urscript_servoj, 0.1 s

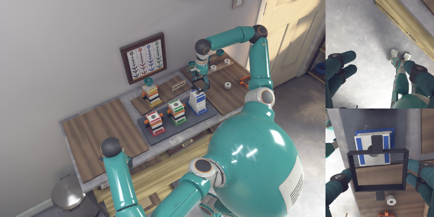R joints 152 84 -95 121 123 -93 91, 392 -203 190, 0 0 -100, 91 -41 1, 76, tips 0 -48 145, 12 45 147, -12 45 146. L joints 112 121 -60 120 -62 104 -42, 339 416 180, 0 0 -100, 28 -96 0, 70, tips 0 45 145, 12 -43 147, -12 -43 147. Torso joints 375. Base. Camera -110 589 1117, 46 -45 -77, -76 -64 -8
servoj([2.6567, 1.4656, -1.6555, 2.1073, 2.1534, -1.6170, 1.5829]) # right
rq_move(100) # right
set_thumb([0.000, -0.048, 0.145]) # right
set_index([0.012, 0.045, 0.147]) # right
set_middle([-0.012, 0.045, 0.146]) # right
servoj([1.9597, 2.1150, -1.0533, 2.0970, -1.0749, 1.8172, -0.7366]) # left
rq_move(113) # left
set_thumb([0.000, 0.045, 0.145]) # left
set_index([0.012, -0.043, 0.147]) # left
set_middle([-0.012, -0.043, 0.147]) # left
set_torso([0.375])
set_base([0.000, 0.000, 0.0000])

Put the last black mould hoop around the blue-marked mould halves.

servoj([2.6560, 1.4100, -1.6649, 2.1083, 2.1580, -1.5780, 1.6006]) # right
rq_move(130) # right
set_thumb([0.000, -0.021, 0.142]) # right
set_index([0.012, 0.025, 0.145]) # right
set_middle([-0.012, 0.023, 0.144]) # right
servoj([1.9621, 2.1151, -1.0502, 2.0950, -1.0728, 1.8201, -0.7364]) # left
rq_move(112) # left
set_thumb([0.000, 0.046, 0.145]) # left
set_torso([0.374])
set_base([0.000, 0.000, 0.0002])
